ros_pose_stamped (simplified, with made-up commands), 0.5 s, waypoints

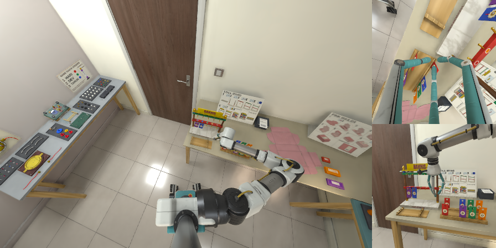R 515 -342 154, 28 -9 -95, 90 -31 30, 22, tips 0 -17 200, 15 9 200, -15 9 200. Base. Camera 46 -12 1196, 53 -1 -85, -3 -100 0
pose: {position: {x: 0.5153, y: -0.3419, z: 0.1541}, orientation: {x: 0.805, y: 0.574, z: 0.088, w: 0.121}}
gripper: {position: 0.0215}
thumb: {thumb_x: 0.0000, thumb_y: -0.0172, thumb_z: 0.1999}
index: {index_x: 0.0150, index_y: 0.0086, index_z: 0.1998}
middle: {middle_x: -0.0145, middle_y: 0.0087, middle_z: 0.1995}
base: {forward: 0.0000, left: 0.0000, turn_left: 0.000}

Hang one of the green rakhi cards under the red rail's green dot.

pose: {position: {x: 0.4122, y: -0.5374, z: 0.1396}, orientation: {x: 0.822, y: 0.569, z: 0.015, w: 0.023}}
gripper: {position: 0.0213}
index: {index_x: 0.0144, index_y: 0.0079, index_z: 0.1997}
middle: {middle_x: -0.0146, middle_y: 0.0088, middle_z: 0.1995}
